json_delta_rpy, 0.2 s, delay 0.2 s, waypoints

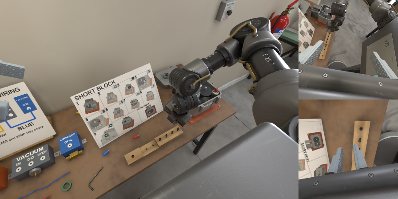R 398 -310 142, 24 -6 -97, -93 -31 -21, 24. L 332 68 604, -13 -81 -57, -97 -3 26, 110. Base. Camera 118 -36 744, 57 -30 -77, -47 -88 0

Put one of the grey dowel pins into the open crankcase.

{"right": {"position": {"x": -15.7, "y": 98.8, "z": -50.0}, "rotation": {"roll": 2.8, "pitch": 11.5, "yaw": 0.1}}, "left": {"position": {"x": -0.5, "y": 0.1, "z": 0.2}, "rotation": {"roll": -0.1, "pitch": 0.0, "yaw": 0.0}}, "base": {"forward": -0.1, "left": 0.0, "turn_left": 0.0}}
